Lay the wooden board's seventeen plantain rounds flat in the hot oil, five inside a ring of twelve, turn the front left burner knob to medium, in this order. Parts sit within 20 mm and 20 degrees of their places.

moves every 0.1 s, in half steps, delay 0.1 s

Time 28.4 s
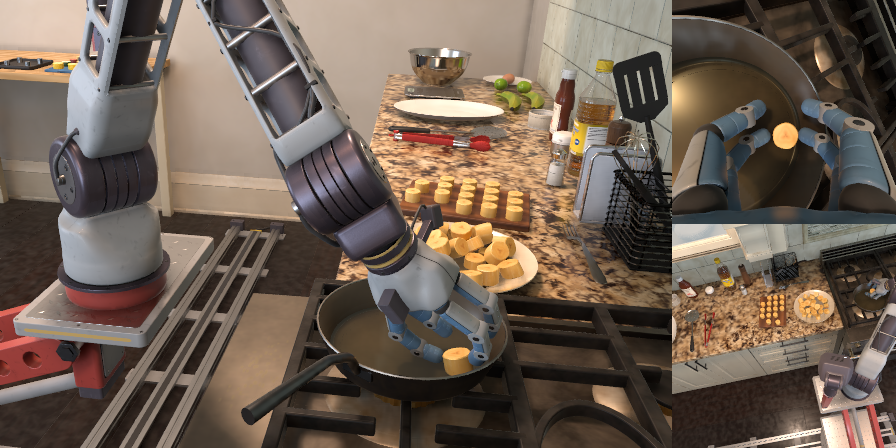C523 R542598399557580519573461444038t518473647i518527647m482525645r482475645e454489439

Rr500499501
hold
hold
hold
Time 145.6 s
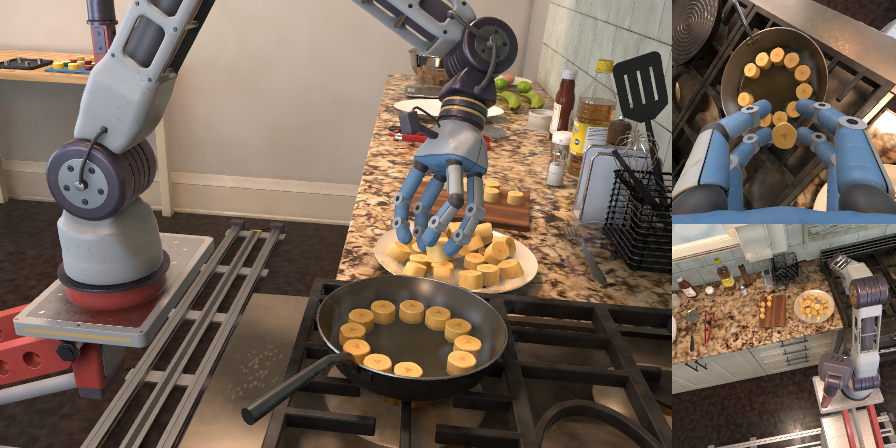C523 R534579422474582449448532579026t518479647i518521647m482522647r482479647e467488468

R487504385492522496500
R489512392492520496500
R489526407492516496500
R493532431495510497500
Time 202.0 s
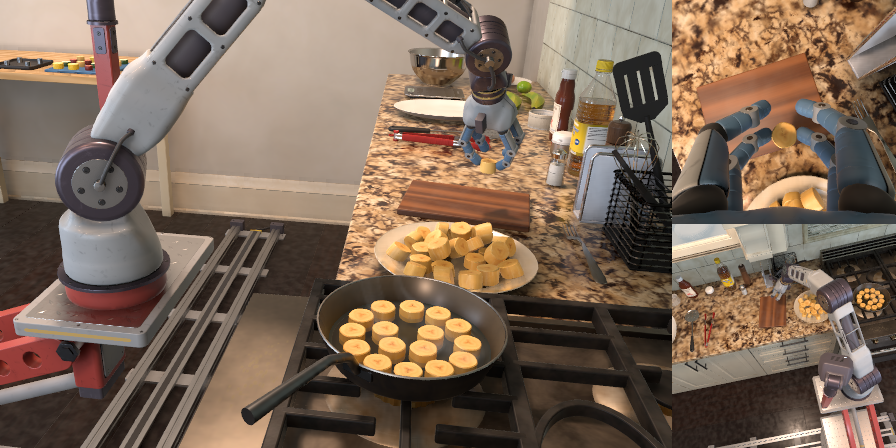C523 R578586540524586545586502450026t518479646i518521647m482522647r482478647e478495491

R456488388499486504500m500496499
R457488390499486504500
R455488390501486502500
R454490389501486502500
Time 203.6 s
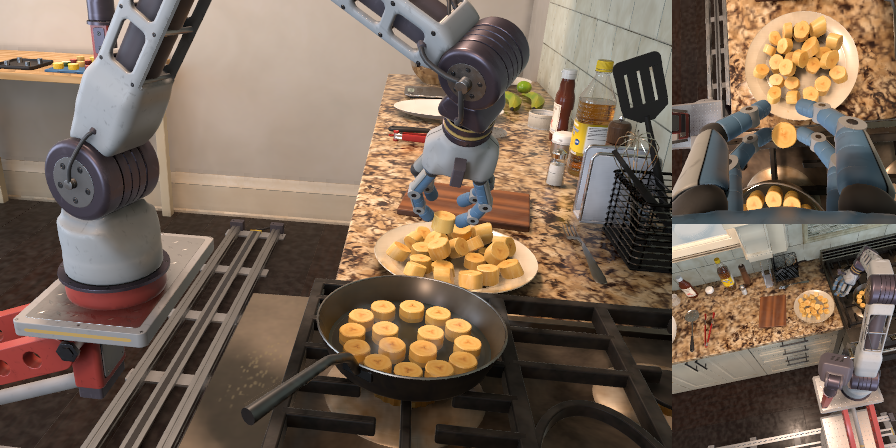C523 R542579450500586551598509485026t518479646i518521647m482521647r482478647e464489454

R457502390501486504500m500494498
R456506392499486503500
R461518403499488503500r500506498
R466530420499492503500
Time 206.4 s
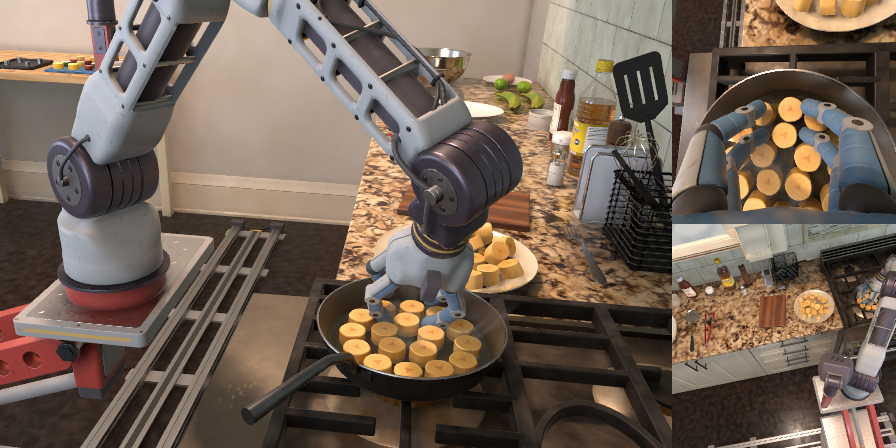C523 R529597418491586550599512497037t518474646i518527647m482526647r482474647e468498437

R500420500500500494500t500495501i500505500m500505500r500495500
R497402499499500490500t500497500i500503500m500503500r500497500
R497402499500500485500t500496500i500504500m500505500r500495500
R497422499500500485500t500498500m500503500r500497500
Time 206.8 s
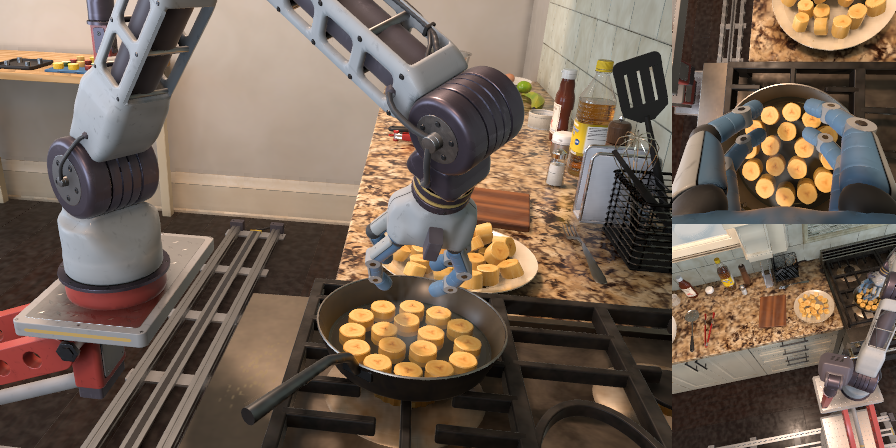C523 R529581417496587550600507497046t518469647i518531647m482530647r482470647e461492441

R498448501501500489500t500495500i500505500m500506500r500494500
R500472500500498494500t500494500i500507500m500507500r500493500
R500488500
Rt500497500
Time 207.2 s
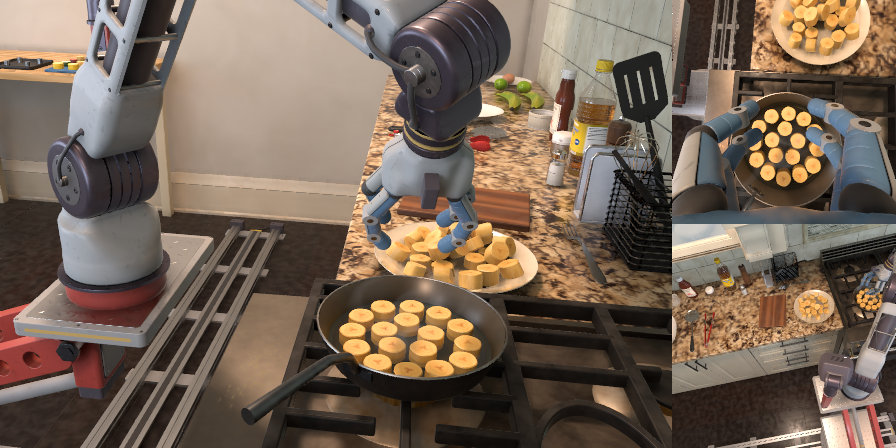C523 R529571417501587550600500498058t518463647i518537647m482537647r482463647e458489443

hold
hold
B500501500
B500506500
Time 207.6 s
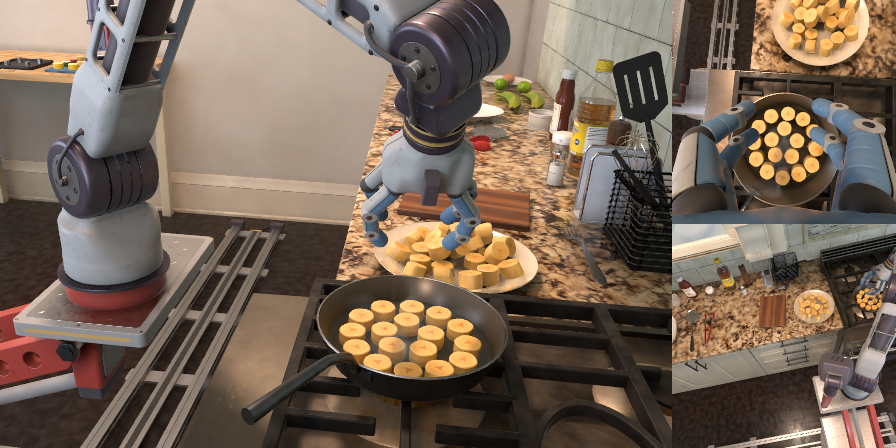C523 R529571418501587550600500498061t518462647i518539647m482539647r482461647e458489443

B500515500
B500527500
B500538501
B500548501
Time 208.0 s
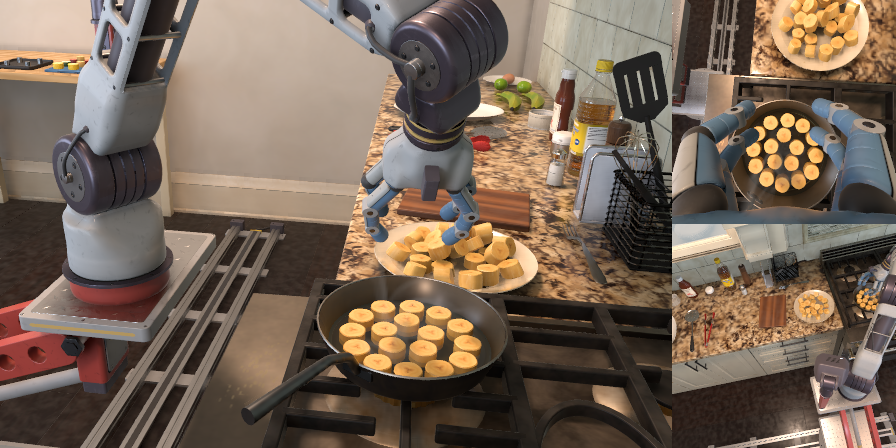C523 R529571425501587550600500498061t518461647i518539647m482539647r482461647e459489453

B500557501
B500563500
B500568500
B500571500
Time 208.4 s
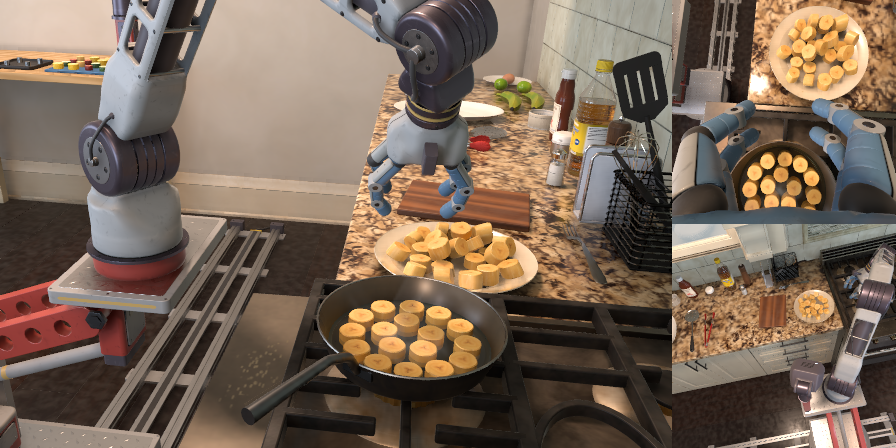C523 R532571448501587550600500498061t518461647i518539647m482539647r482461647e462489477

B500572501
B500571501
B501568501
B501564501
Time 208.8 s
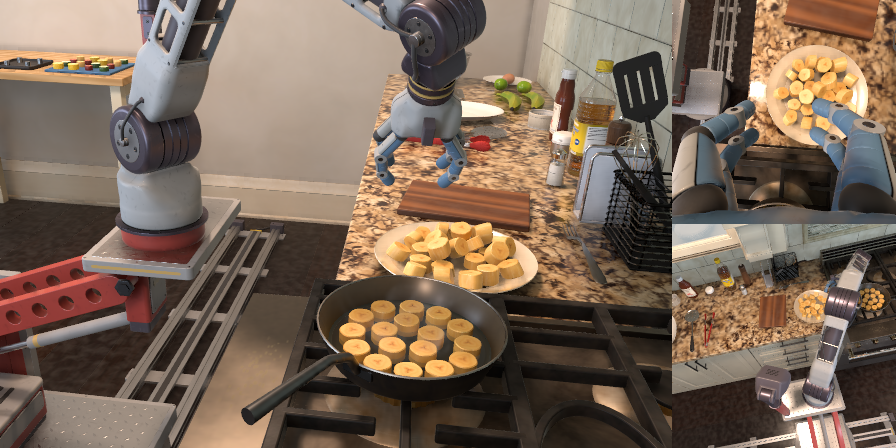C523 R536571477501587550600500498061t518461647i518539647m482539647r482461647e465489506

B500558501
B500550500
B500540500
B500530500
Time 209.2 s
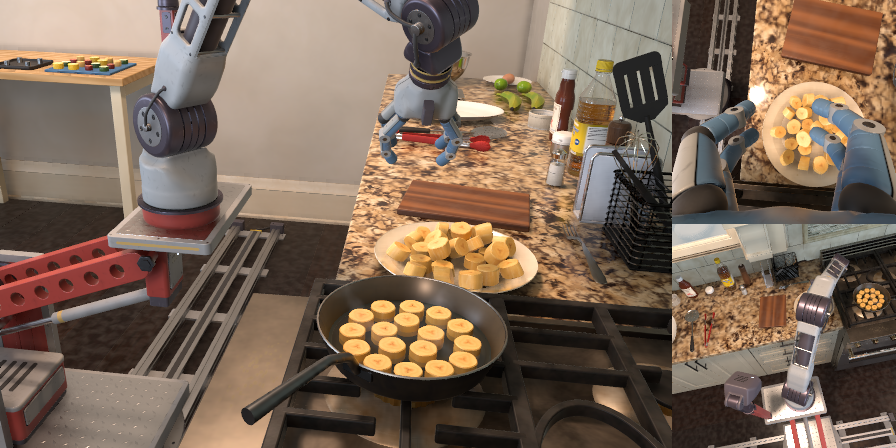C523 R538571498501587550600500498061t518461647i518539647m482539647r482461647e467489524

B500519500
hold
hold
hold
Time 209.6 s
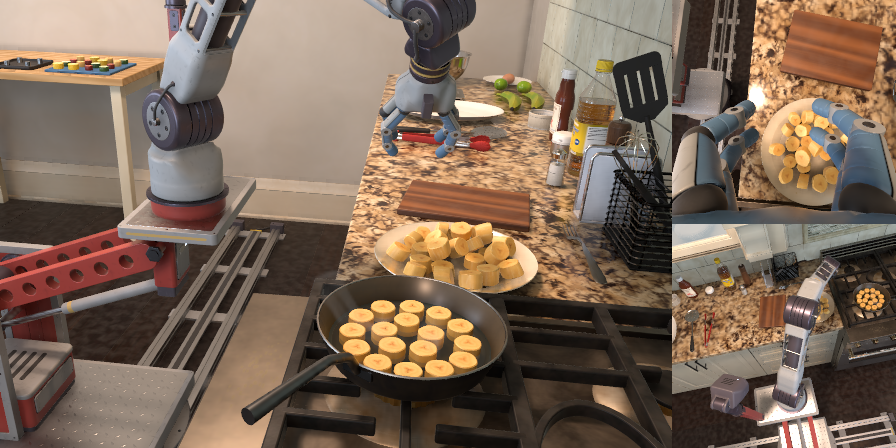C523 R539571507501587550600500498061t518461647i518539647m482539647r482461647e468489532

hold
hold
R490502495503506501500
R478504490505512503500t500501500i500499500m500499500r500501500
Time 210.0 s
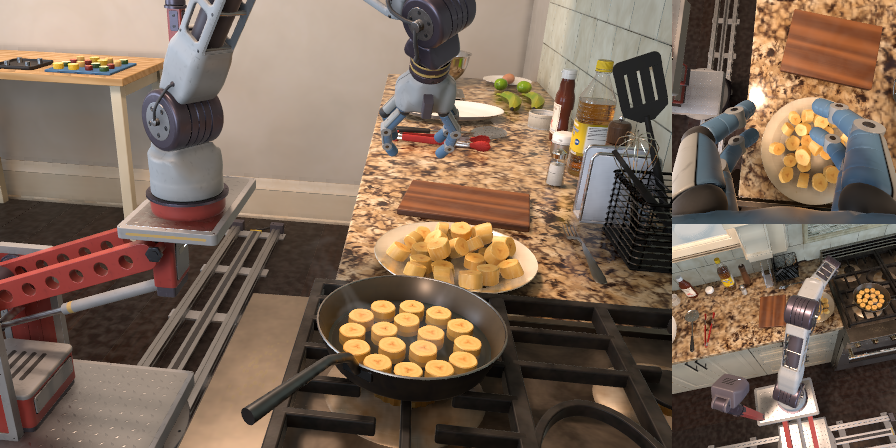C523 R539571507501587550600500498061t518461647i518539647m482539647r482461647e468489532

R460508481509520503500
R446510475512528505500
R433512469514534506500i500499500m500499500r500501500
R431512467515536508500t500501500i500498500m500498500r500502500
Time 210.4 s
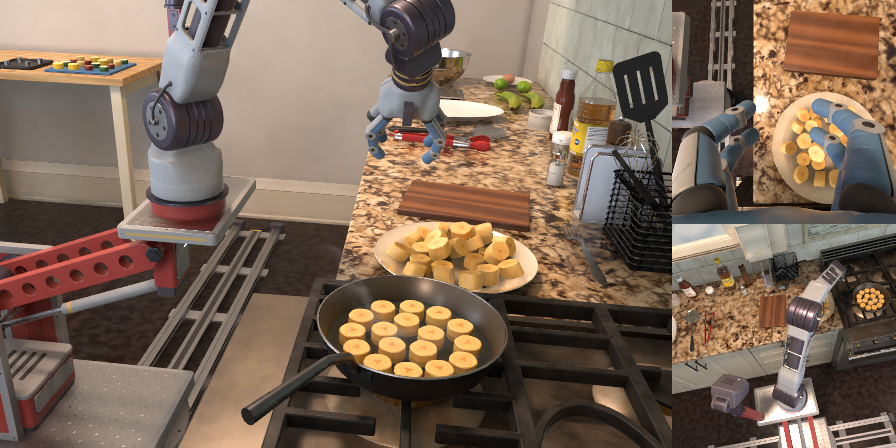C523 R530573502507583555598503482060t518462647i518538647m482538647r482462647e462488529

R431514467517536507500t500504499i500494499m500494499r500506499
R431514467516536505500t500501500i500499500m500499500r500501500
R429514468516536505500
R429514468518536505500t500500501i500501500m500501500r500499500
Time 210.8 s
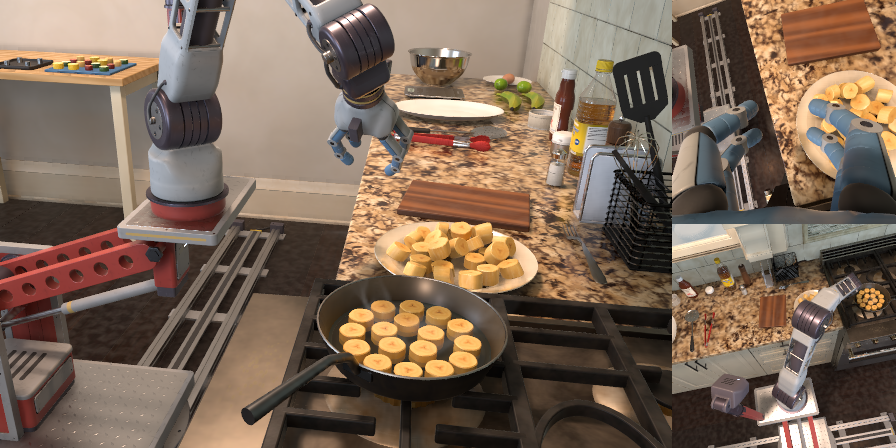C523 R517575496519577561590511459055t518464646i518535646m482535646r482465646e454486526

R429514468518536505500
R429514468518536505500i500499500m500499500r500501500
R429514468518534505500t500501500
R429514468520534502500i500499500m500499500r500501500
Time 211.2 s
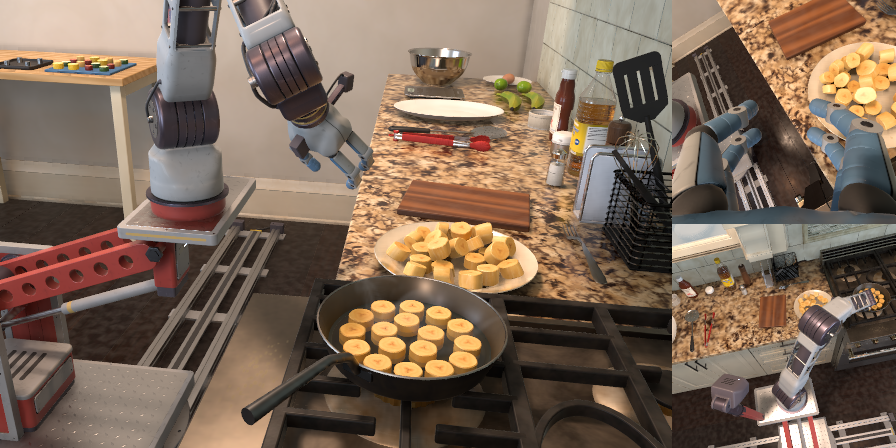C523 R503578489533570564577520439055t518465647i518536646m482536646r482464646e446486521

R429514468520534502500t500504499i500495499m500495499r500505499
R429514468520534502500t500502500i500498500m500498500r500502500
R429516468520534502500t500504500i500495500m500496500r500505500
R427516467520534502500t500501500i500500501m500500501r500500501
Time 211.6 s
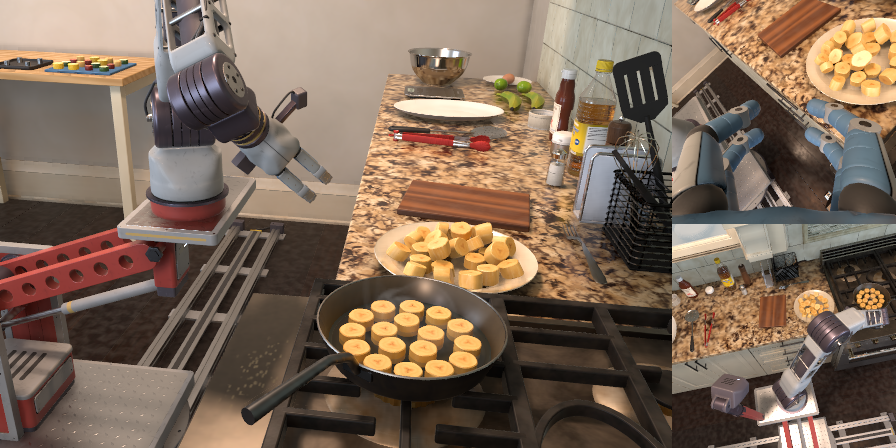C523 R489580483547561563560530426049t518467647i518533646m482533646r482467646e438488516

R429518468521534500500t500499500
R433520469521534500500t500499500i500501500r500499500
R437524467521534500500
R440528469520534498500m500499500
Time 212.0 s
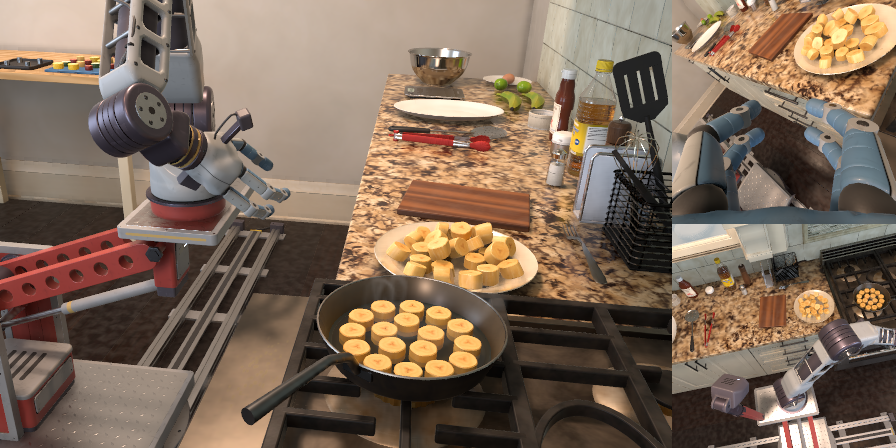C523 R475584476562552558541542419049t518468647i518532647m482533647r482468647e429491510

R444534469522534495500
R451538469522534495500t500501500i500499500r500501500
R454542468522532495500
R459546469522532495500m500499500
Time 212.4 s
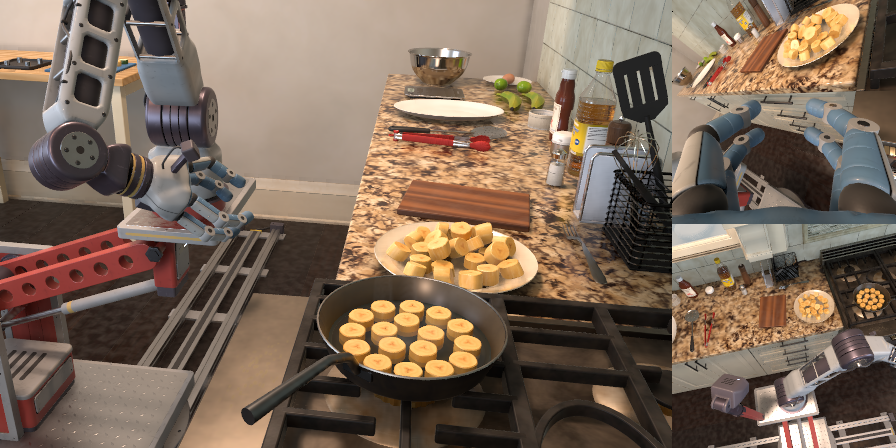C523 R466590470575543550525552418048t518468647i518532647m482532647r482468646e422495504

R464552467523532493500
R469556470522534491500
R473562469520534491500
R478568471520532491500
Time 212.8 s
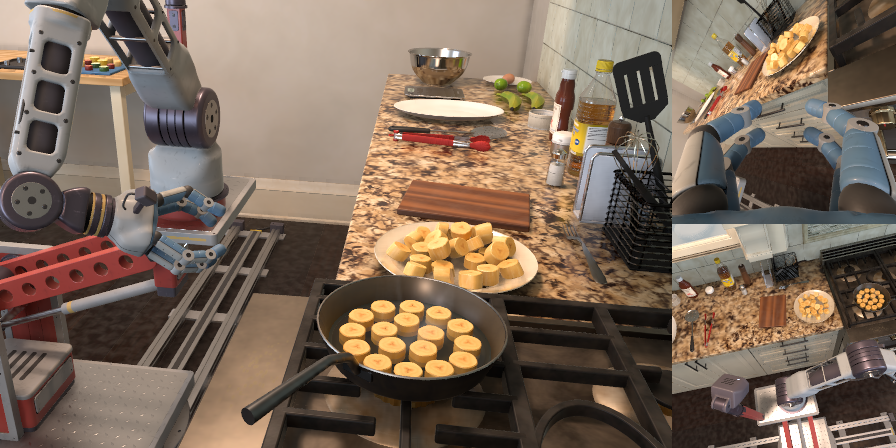C523 R458601462588530536508565425047t518468647i518531647m482531647r482469647e410506492

R486574469522532489500
R491578471521532487500
R495582470521532487500
R497586471521532487500
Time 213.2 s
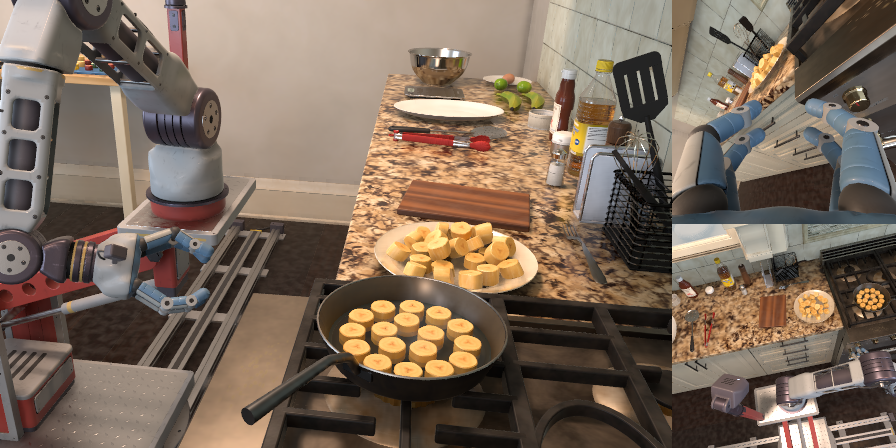C523 R455616455596519519498576435047t518468647i518531647m482531647r482469647e403521481

R499590469520532485500
R501590470518532484500
R502584472516528484500
R501572477514524485500
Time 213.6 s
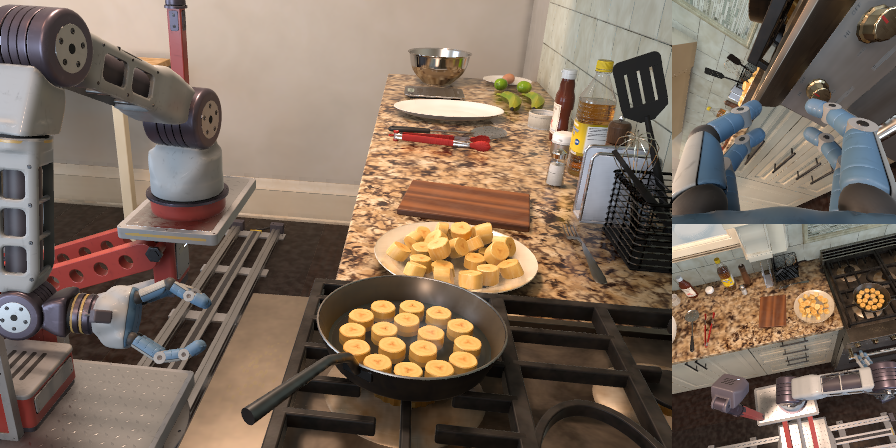C523 R455633448600506500494585447047t518468647i518531647m482531647r482469647e398541472

R500552481510518491500
R501532489506512494500
R501514496
hold
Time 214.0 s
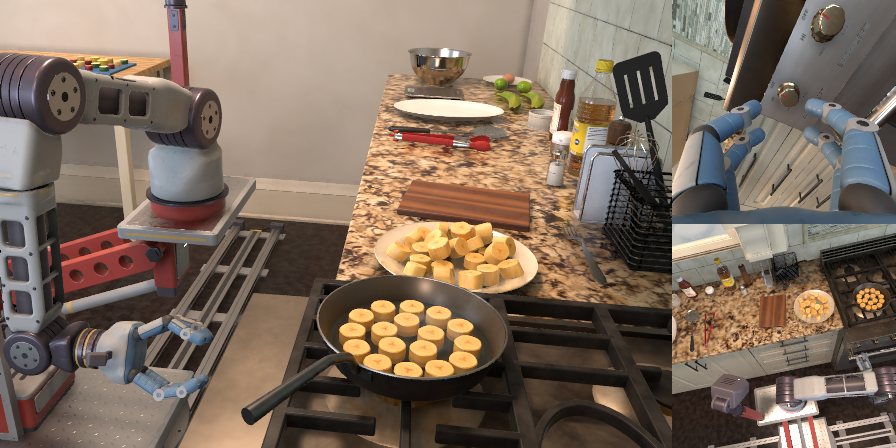C523 R455643445599500489495588453047t518468647i518531647m482531647r482469647e397551469

R500500500
R500500500500502500500
hold
hold
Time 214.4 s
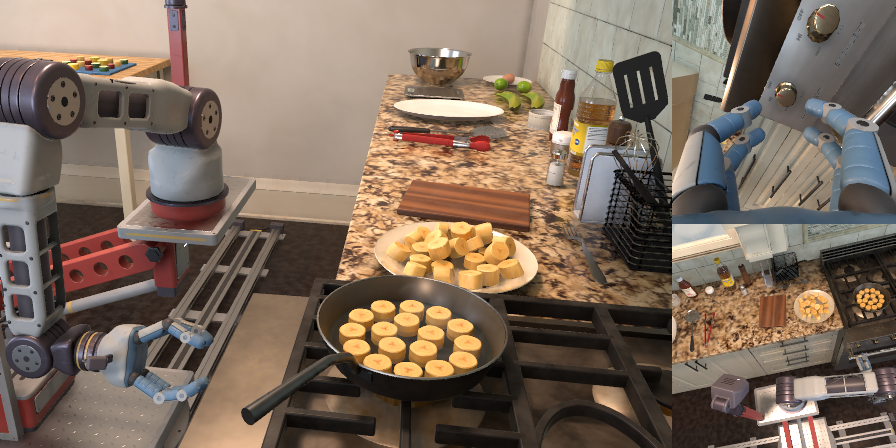C523 R456643445599500488495588454047t518468647i518531647m482531647r482469647e397551469

R509500495t500501500i500498500m500498500r500501500
R524498490t500506499i500491499m500491498r500508499
R548500487t500501500i500499500m500498500r500501500
R564500484t500503500i500498500m500497500r500503500
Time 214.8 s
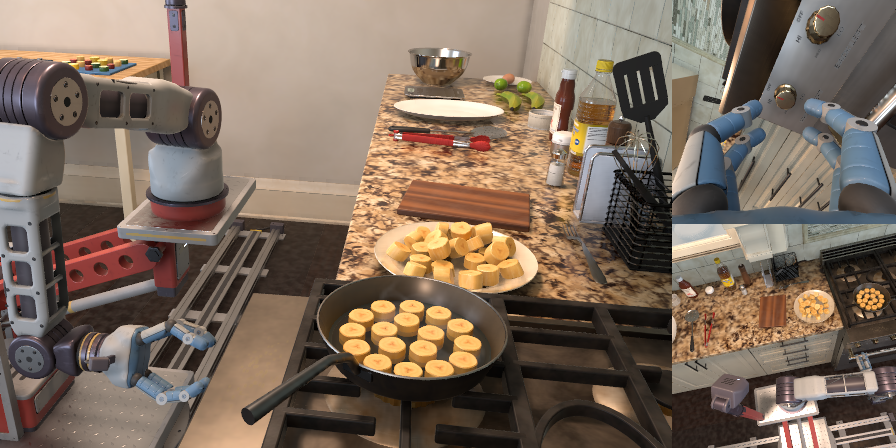C523 R459643444599500488495588454039t518472646i518527646m482527646r482472646e401550468

R569500485t500504500i500496500m500497500r500504500
R560500490t500506500m500495500r500506500
R544500494m500495500
R528500495t500504500i500496500m500496500r500504500
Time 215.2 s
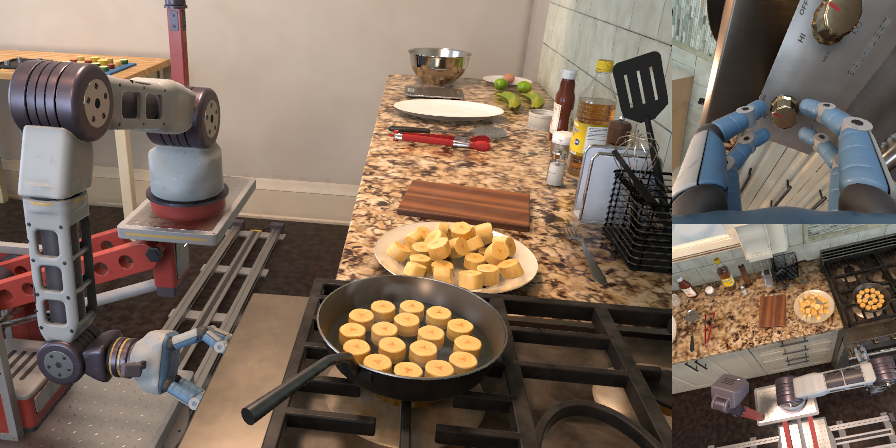C523 R472643441599500488495588454031t518476646i518523646m482523646r482476646e412551466

R512500498t500504500i500496500m500495500r500504500
Rt500504500i500496500r500504500
R500500500t500504499i500494498m500493498r500507498
Rt500510497i500485495m500485495r500515495
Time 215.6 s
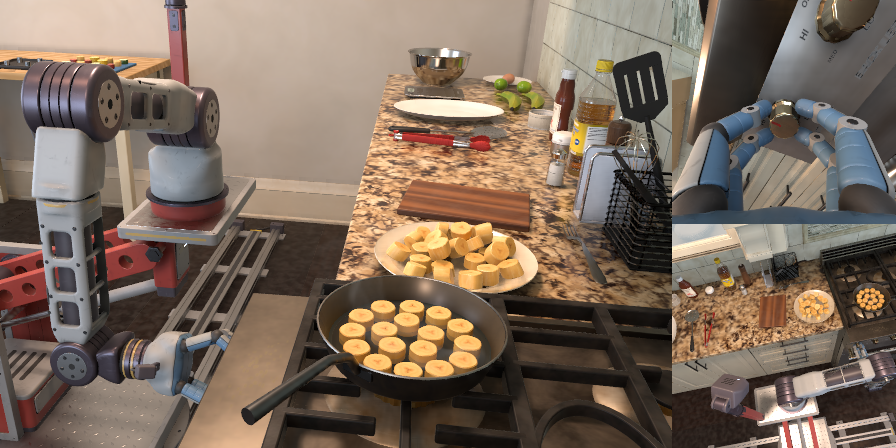C523 R474643441599500488495588454023t518480646i518520646m482519646r482480646e413551466

Rt500502501i500499501m500501501r500501501
Ri500505502m500503501r500496501
Rt500505498i500491497m500488496r500511496
Rt500516492i500477489m500475488r500524489
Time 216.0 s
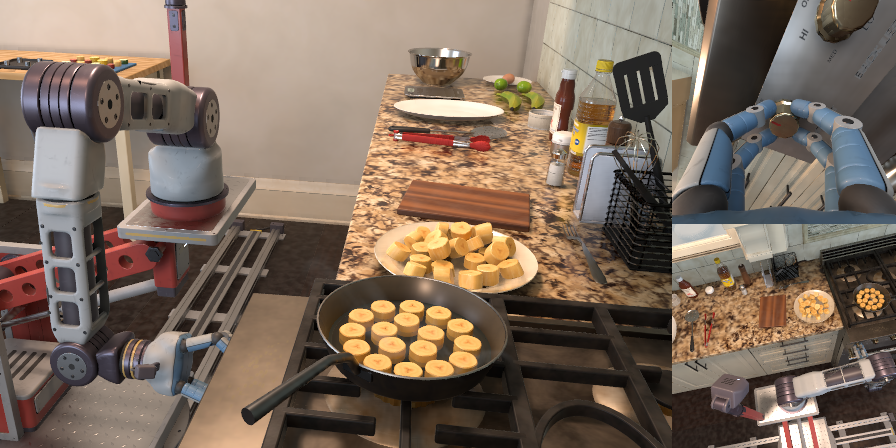C523 R474643441599500488495588454016t518484647i518516646m482517646r482483646e413551466

Rt500513493i500480491m500477490r500521491
Rt500507497i500485494m500481492r500518493
Rt499505498i500486494m500482492r500517493
hold
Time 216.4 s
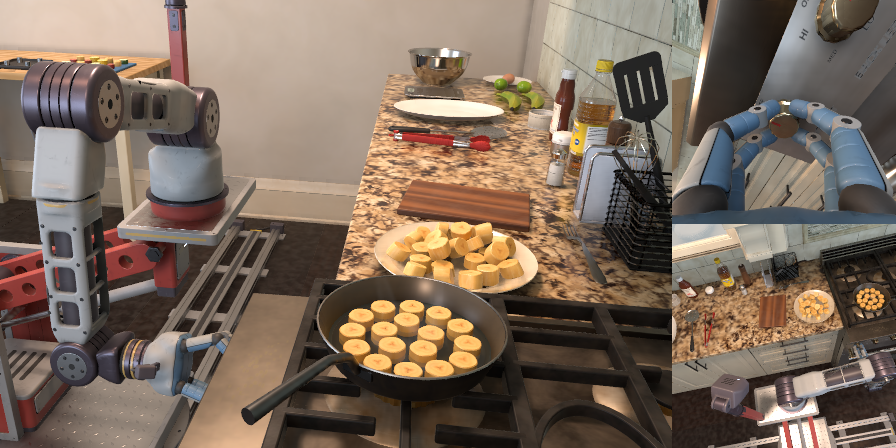C523 R474643441599500488495588454009t519489644i518513645m482515646r482485645e413551466

Rt499505498i500487494m500483492
Ri500488495m500483493r500516493
hold
Rt499504498m500484493r500516494
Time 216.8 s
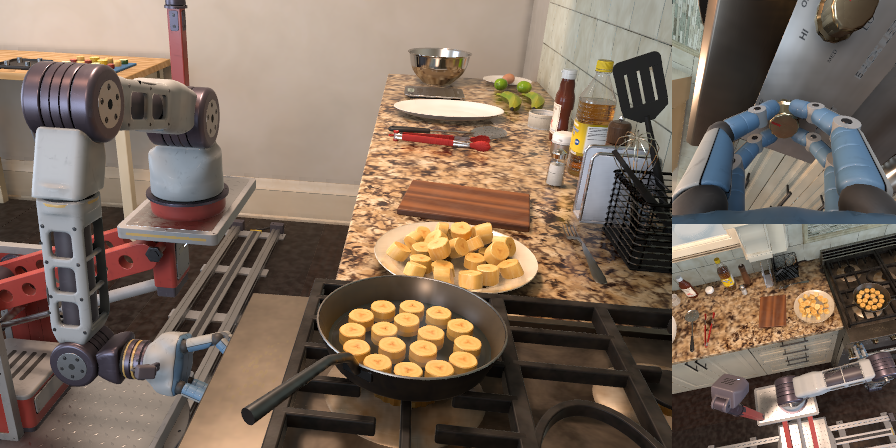C523 R474643441599500488495588454009t519488644i518513645m482515646r482485645e413551466

hold
R499498498
hold
hold
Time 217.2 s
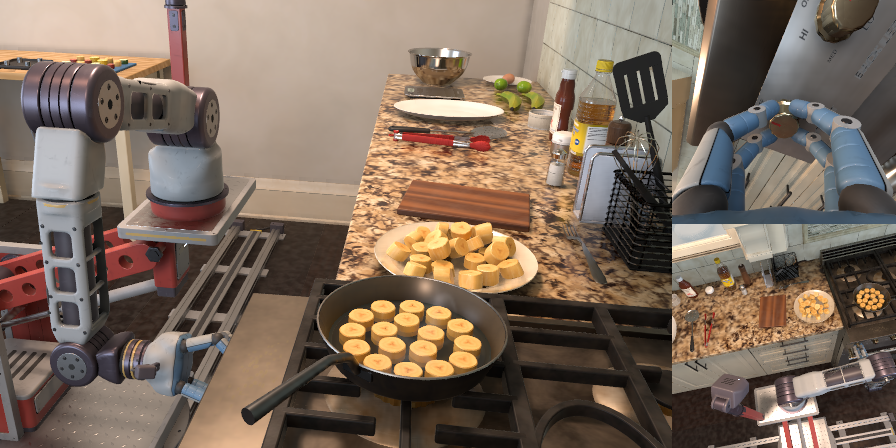C523 R474643441599500488495588454009t519488644i518513645m482515646r482485645e413551466

R501498497478500503500t500507497i500484493m500480490r500520491
R501498496454500506500t500508497i500482492m500477489r500522490
R501498496433500508500t499509496i500481491m500476488r500523489
R499498498421500510500t499510495m500478489r500522490
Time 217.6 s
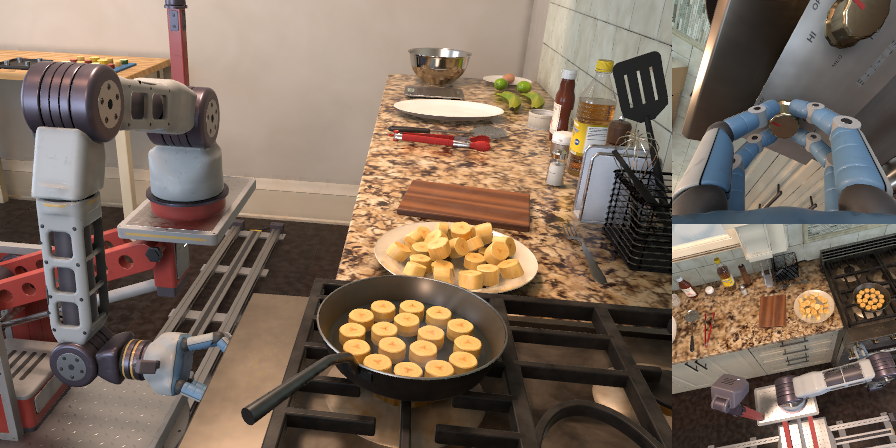C523 R474643441599500489493577437008t519489644i518513645m482515646r482485645e413551466

R499498498409500510500m500478490
R501498497401500512500m500479490r500521490
R501498497395500512500
R499498498393500513500
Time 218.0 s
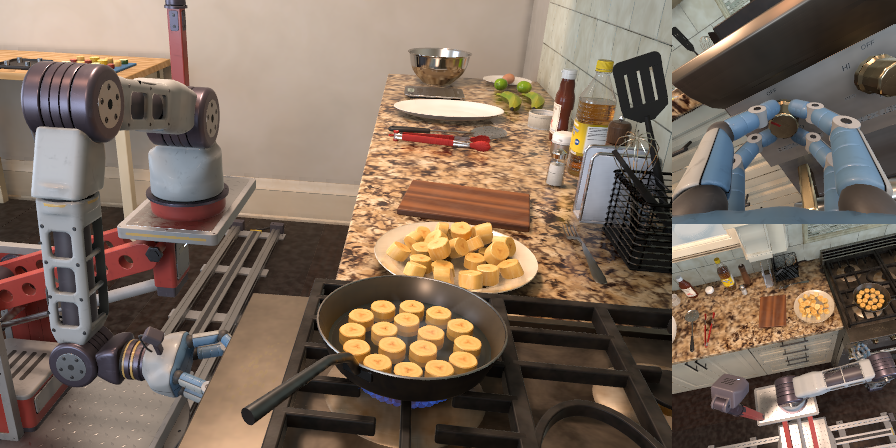C523 R474643441599501489489524404008t519489644i518513645m482514646r482484646e413550466

R499500498393500513500
R499500498397500512500
R501500497405500511500r500523489
R499500498413500511500
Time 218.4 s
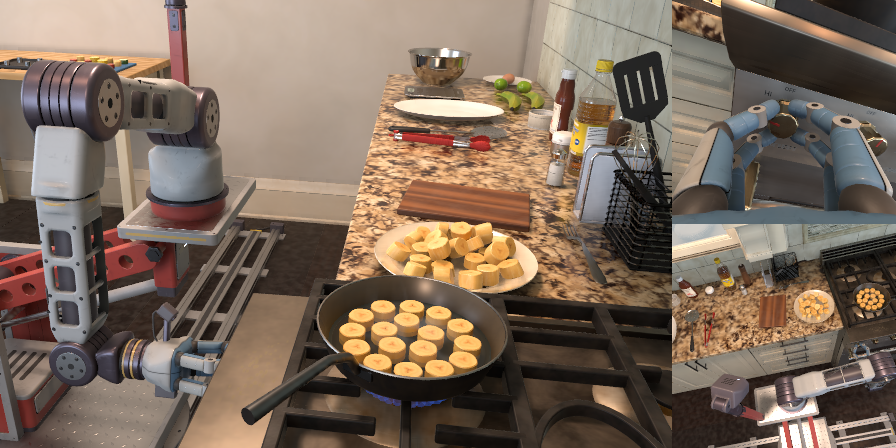C523 R474643441599500489490454412008t519488644i518512645m482514645r482484646e413550466

R499500498425500509500
R499500498439500507500t499508497i500486494m500485493r500517493
R501500496461500504500t500503499i500495498m500495498r500506498
Rt500499500i500501500m500501500r500499500
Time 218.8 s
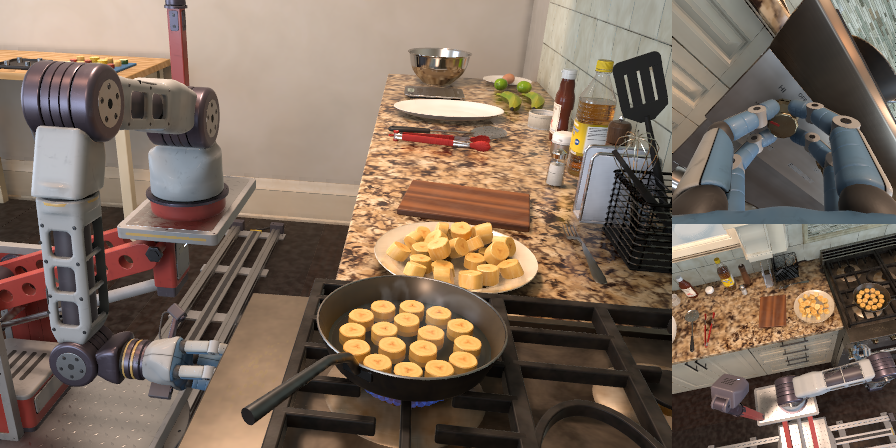C523 R474643441599500489493420440008t519488644i518512645m482513645r482484646e413550466

hold
Rt499499500i500501500m500502500r500499500
Ri500501500r500499500
Rt499499500i500502500m500502500r500499500
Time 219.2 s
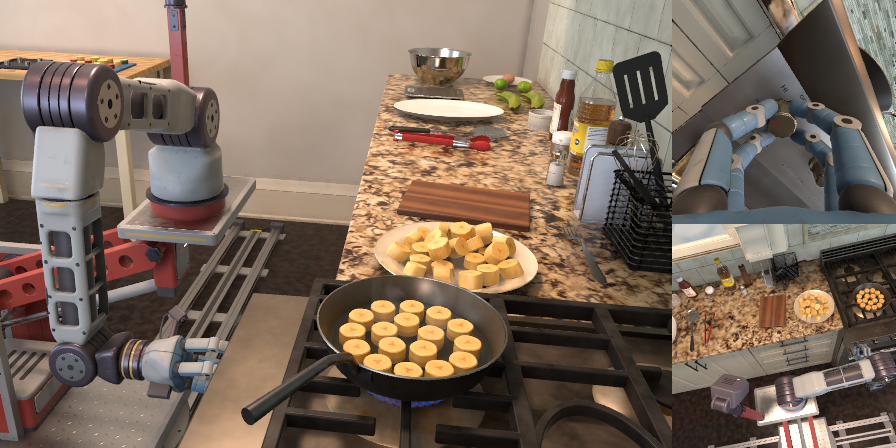C523 R474643440599500489494416446011t520486645i518513645m482515646r482482646e413551466

hold
hold
Rt499500499
hold
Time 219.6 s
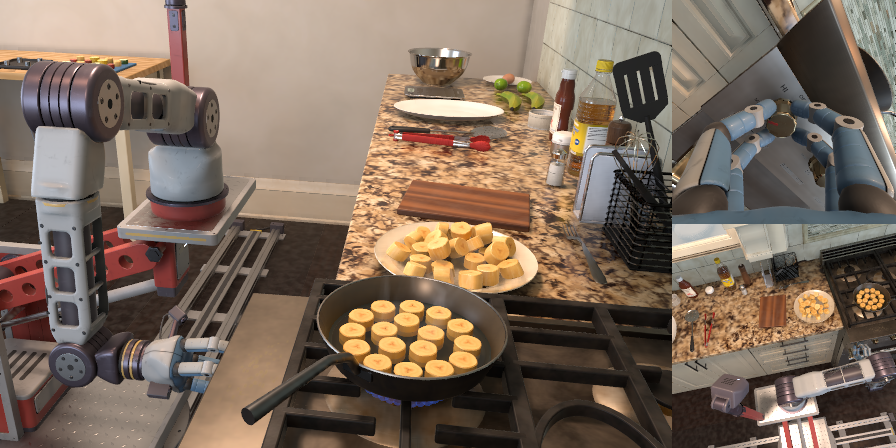C523 R474642440599500489494416446015t520485645i518515645m482516646r482481646e413551466

hold
R500502500t499501500
Rt499502500
R492502501t499497500i500505500m500505500r500495499
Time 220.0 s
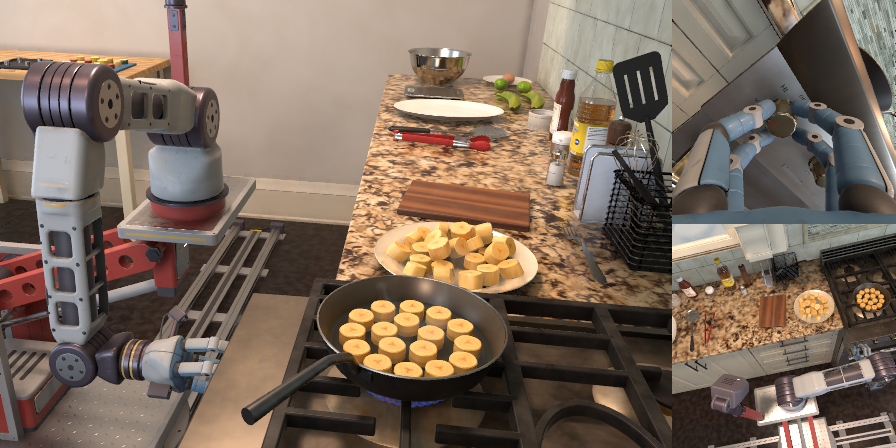C523 R474643440599500489494416446015t519484644i518515645m482516646r482481646e413551466

R477502501t499490502i500510501m500510501r500490500
R449502506t499484502i500513502m500513501r500487501
R418500511t500483502i500514502m500513501r500488501
R399500513t500487501i500514501m500513501r500489501
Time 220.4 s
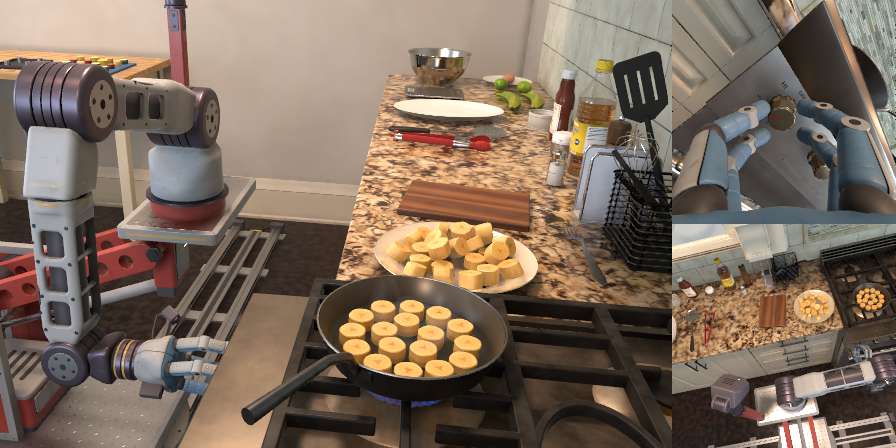C523 R469643441599500489494416446033t518475646i518524646m482525646r482473646e409551466

R397500514t500492500i500511500m500510500r500492500
R415500510500500500500
R439500507
R468500504
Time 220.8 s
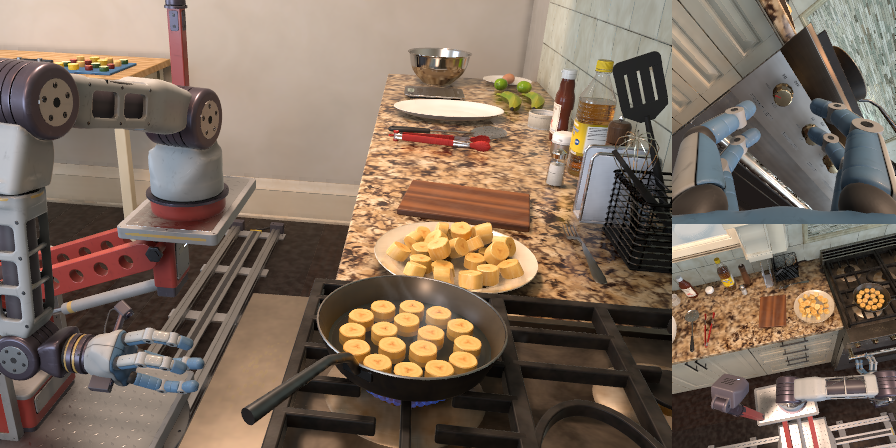C523 R450643443599500488494416446060t518461647i518538647m482538647r482462647e393551470

R486500502
hold
hold
hold
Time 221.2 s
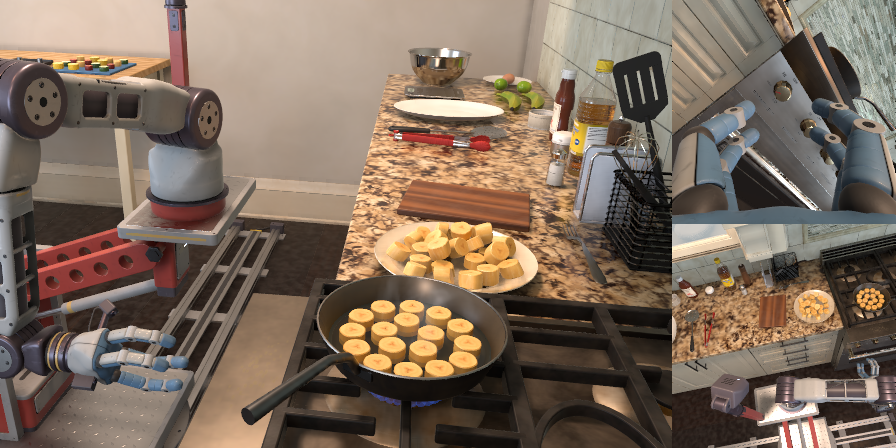C523 R445643444599500489494416446062t518461647i518539647m482539647r482461646e389551471

hold
hold
hold
hold
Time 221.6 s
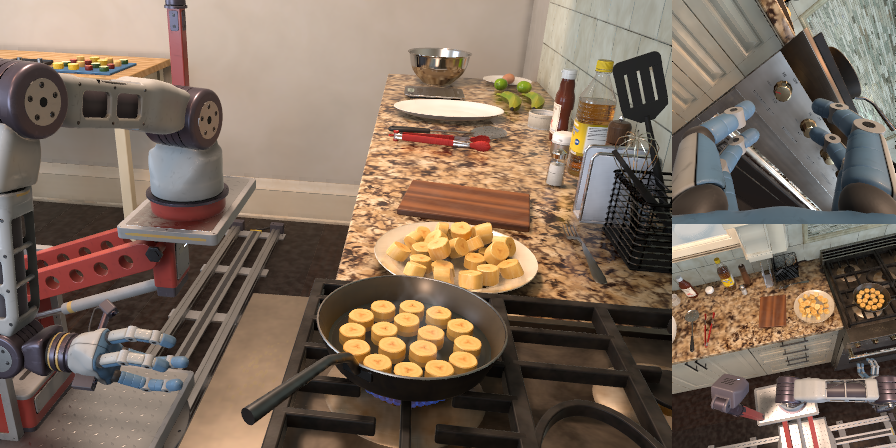C523 R445643444599500489494416446062t518461647i518539647m482539647r482461646e390551471

hold
hold
hold
hold
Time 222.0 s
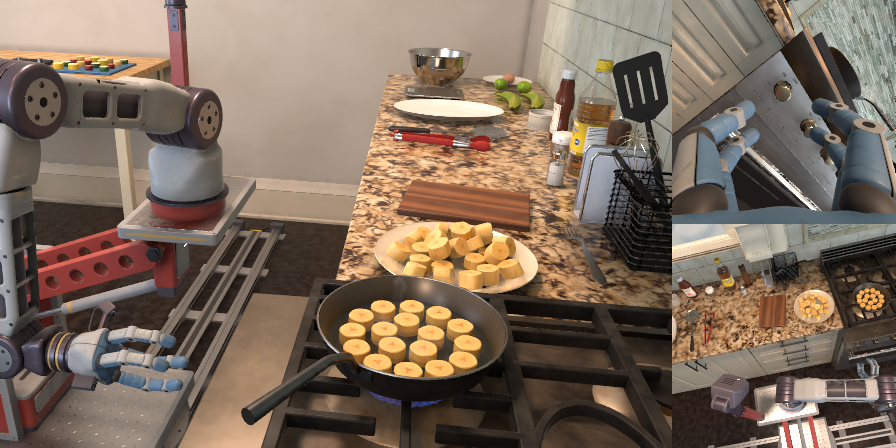C523 R445643444599500489494416446062t518461647i518539647m482539647r482461646e390551471

hold
hold
hold
hold
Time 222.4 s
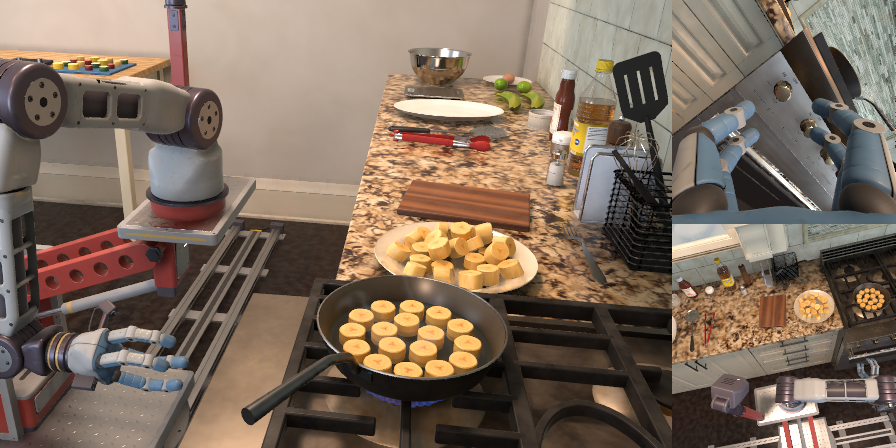C523 R445643444599500489494416446062t518461647i518539647m482539647r482461646e390551471

hold
hold
hold
hold
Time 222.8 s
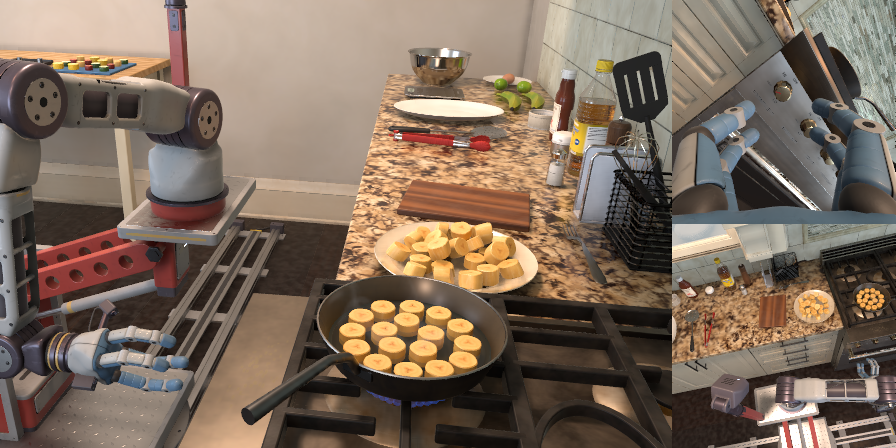C523 R445643444599500489494416446062t518461647i518539647m482539647r482461646e390551471

done
